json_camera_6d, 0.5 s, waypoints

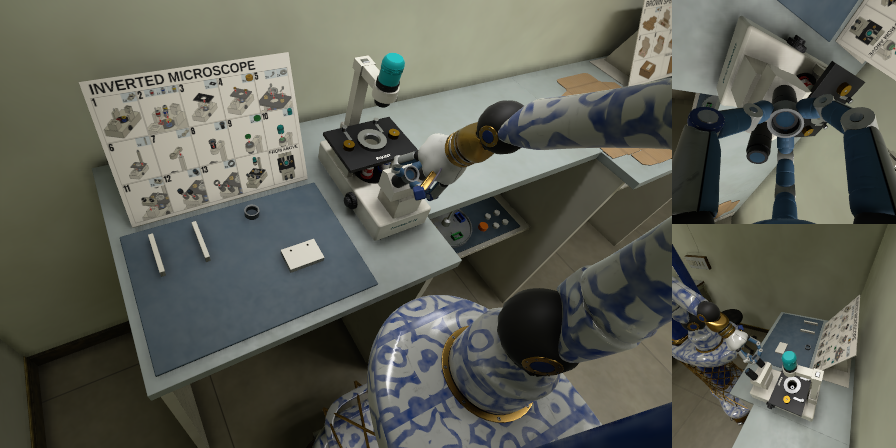R 149 -98 804, -35 15 92, -33 -94 3, 25, tips 0 -19 144, 19 11 144, -17 12 144. Base. Camera 754, 14 -61 -78
{"arm": {"position": [0.149, -0.098, 0.804], "rotation": [-0.876, 0.291, -0.384, -0.327, -0.944, 0.030], "gripper": 0.025, "thumb": [0.000, -0.019, 0.144], "index": [0.019, 0.011, 0.144], "middle": [-0.017, 0.012, 0.144]}, "base": [0.000, 0.000, 0.000]}

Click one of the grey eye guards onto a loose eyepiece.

{"arm": {"position": [0.152, -0.100, 0.795], "rotation": [-0.875, 0.292, -0.386, -0.331, -0.943, 0.038], "gripper": 0.025, "thumb": [0.000, 0.013, 0.123], "index": [-0.021, -0.012, 0.110], "middle": [0.022, -0.013, 0.110]}, "base": [0.001, 0.000, 0.000]}
